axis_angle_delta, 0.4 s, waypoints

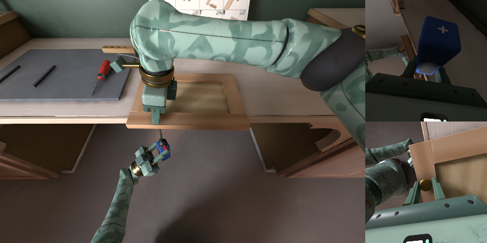R 524 73 801, -1 15 -99, 100 1 0, 31. L 522 76 611, 42 -72 55, 87 50 0, 42. Base. Head 0 53. Camera 273 0 1101, 60 0 -80, 0 -100 0

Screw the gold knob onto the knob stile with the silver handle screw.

right position: 0.0 0.0 -0.1; gripper: 4.6
left position: 0.0 0.0 0.1; rotation: -0.71 -0.70 -0.04 0.1; gripper: 3.1
base: 0.0 0.0 0.0
